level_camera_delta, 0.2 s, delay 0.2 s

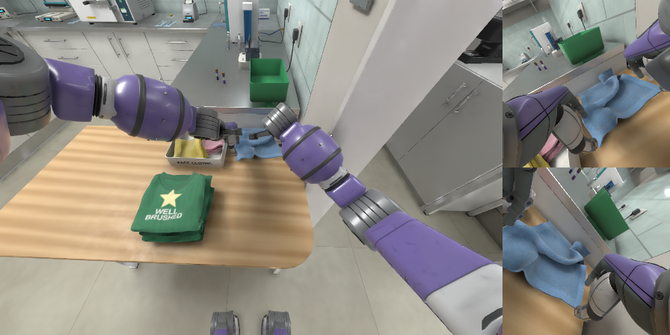R 122 444 461, 29 96 3, 9 -5 99, 28, tips 15 17 125, 15 76 126, 7 44 74, -10 40 66. L -56 442 448, 19 98 2, -11 4 -99, 27, tips 15 -18 124, 15 -76 125, 7 -44 74, -10 -40 66. Base. Head 0 52. Camera 1310, 0 78 62, 100 0 0

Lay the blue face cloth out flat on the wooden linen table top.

R499500503498514493500t500500500i500499500m500500500r500500500 L500498500500504496501t500500500i500500500m500500500r500500499
